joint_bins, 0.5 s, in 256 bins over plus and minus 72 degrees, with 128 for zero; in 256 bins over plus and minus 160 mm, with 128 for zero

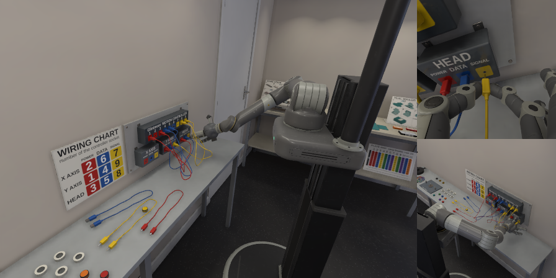R joints 94 90 53 110 -13 -29 51, 613 -349 947, 87 -12 -48, -32 -89 -34, 6, tips 0 -17 174, 30 95 177, 0 12 177, -30 95 177. Torso joints 951. Base. Camera 250 907 1523, 19 -89 -41, -97 -23 6

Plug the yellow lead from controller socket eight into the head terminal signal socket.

126 130 129 125 127 128 128 0 128 128 128 128 128 128 128 128 128 128 128 128 128 128 128 128
